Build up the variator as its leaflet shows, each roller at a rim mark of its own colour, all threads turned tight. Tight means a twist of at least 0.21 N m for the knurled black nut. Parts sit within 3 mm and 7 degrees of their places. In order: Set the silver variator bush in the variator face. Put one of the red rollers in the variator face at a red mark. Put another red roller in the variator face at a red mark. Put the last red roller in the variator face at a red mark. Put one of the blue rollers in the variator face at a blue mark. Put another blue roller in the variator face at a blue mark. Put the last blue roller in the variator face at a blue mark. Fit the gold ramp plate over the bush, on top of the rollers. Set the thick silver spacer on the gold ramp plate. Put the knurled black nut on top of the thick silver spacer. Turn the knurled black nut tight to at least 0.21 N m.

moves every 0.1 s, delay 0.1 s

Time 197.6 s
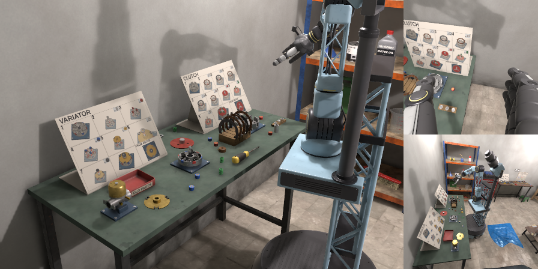C525 R604634769435566536551503586152t500408676i530590678m500590678r470590678e625541641

hold
Ri500503499r500503499
Ri500513494r500513494
Ri500520490r500520490
Ri500528482r500528482
Ri500522485r500522485
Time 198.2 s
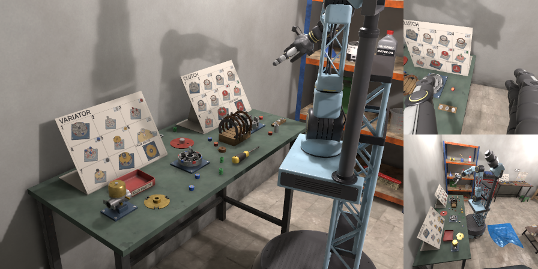C525 R604634769435566536551503586152t500408676i530601674m500590678r470601674e625541641

Ri500515489r500515489
Ri500507494r500507494
hold
Ri500502498r500502498
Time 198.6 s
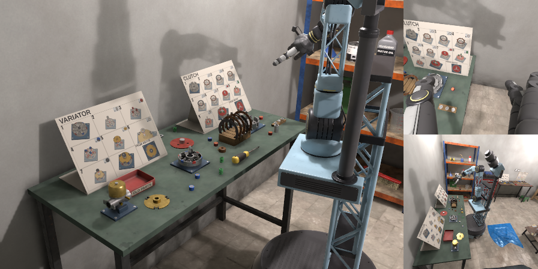C525 R604634769435566536551503586152t500407676i530623659m500590678r470623659e625541641

R500499500i500503497r500503497
R500496500e500497500
R500493500i500504496r500504496e500492500
R500489500e500488500
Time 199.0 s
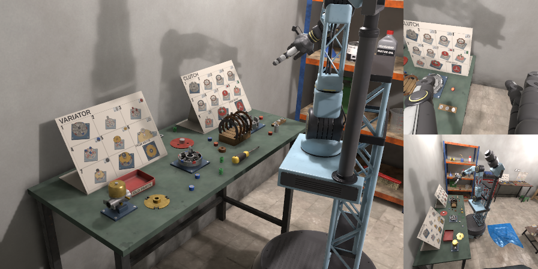C525 R604633769435566536551503586152t500407676i530621660m500590678r470621660e625541641

R500486500i500503497r500503497e500485500
R500482500e500482500
R500478500e500479500
R500475500e500478499
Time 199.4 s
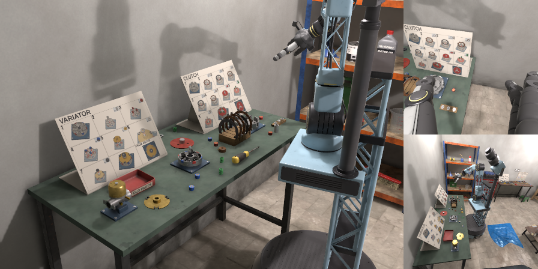C525 R604627769435566536551503586152t500407676i530620661m500590678r470620661e625535641

R500473500i500503497r500503497e500478498
R500475500e500478499
R500477500e500478500
R500479500i500503497r500503497e500478500
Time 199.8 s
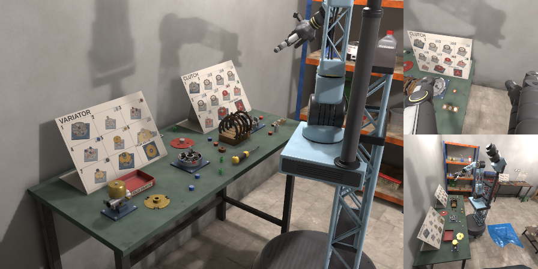C525 R604616769435566536551503586152t500407676i530619662m500590678r470619662e625526640

R500478500e500478500
R499478500i500503497r500503497e500478500
R499477500i500503497r500503497e500478500
R500479500i500503497r500503497e500478500
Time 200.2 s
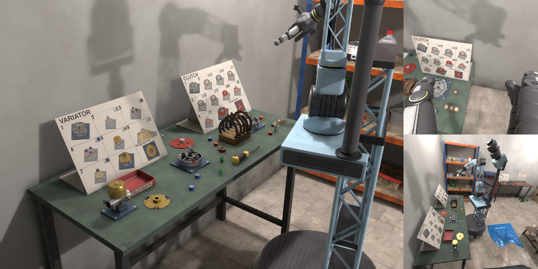C525 R604607769435566536551503586152t500407676i530617664m500590678r470617663e625517641

R501478500i500504496r500504496e500478500
R500478500e500478500
R500478500i500506495r500506495e500478500
R500478499e500478500
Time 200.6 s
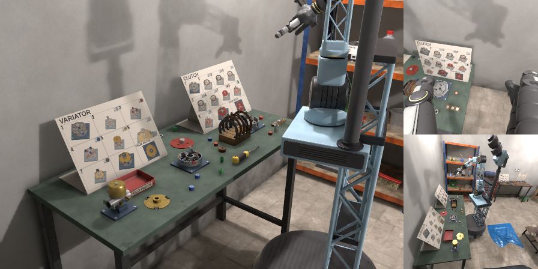C525 R604598769435566536551503586152t500407676i530615665m500590678r470615665e625508641

R500478500e500478500
R499478500i500505496r500505496e500478500
R499479500i500505496r500505496e500478501
R500477500i500505496r500505496e500478500
